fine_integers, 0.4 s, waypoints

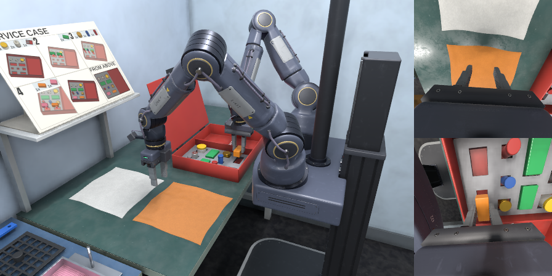R 292 -69 72, 0 0 -100, 100 0 0, 27. L 443 297 102, 0 0 -100, 0 -100 0, 50. Base. Camera -101 1014 657, 41 -81 -42, -90 -44 -3
29170,-6856,7174,22158,22249,-24,2731,44330,29650,10150,-31373,20,34,4972,0,0,0

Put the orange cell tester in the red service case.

29226,-6918,5335,22162,22256,5,2461,44321,29656,10147,-31369,20,36,5026,-3,-20,-2
